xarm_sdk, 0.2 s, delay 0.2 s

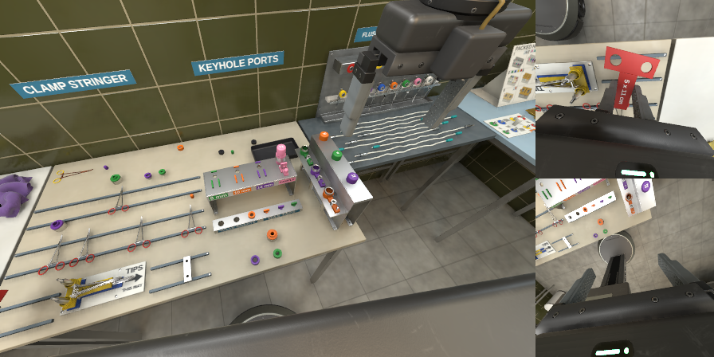R 326 -206 523, 0 0 -100, 0 -100 0, 110. L 272 637 121, 0 0 -100, 14 99 0, 27. Base. Camera 123 -11 694, 61 -9 -79, -14 -99 0
right.set_servo_cartesian([326.2, -205.6, 523.0, -179.9, -0.1, 0.0])
right.set_gripper_position(850)
left.set_servo_cartesian([272.5, 636.5, 120.7, 179.7, 0.1, 172.0])
left.set_gripper_position(209)
base.move(0.0, 0.0, 0.0)

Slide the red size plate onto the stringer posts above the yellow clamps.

right.set_servo_cartesian([327.2, -205.1, 522.9, -179.9, -0.1, 0.0])
left.set_servo_cartesian([292.1, 565.9, 117.7, 180.1, 0.0, 138.4])
left.set_gripper_position(169)
base.move(-0.2, 0.0, 0.0)
